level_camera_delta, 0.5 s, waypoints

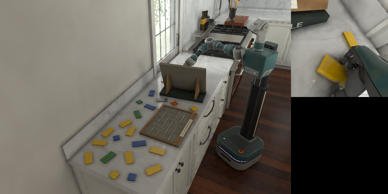R 260 1111 1925, -1 100 -1, -100 0 4, 33, tips 15 14 109, 15 80 110, 6 44 74, -10 40 66, -21 39 60. Base. Camera 1110, -4 55 83, 100 6 0

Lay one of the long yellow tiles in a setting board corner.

R501502500500500500479t501508497i501491497m500500499r500500499l500501500 B500500500
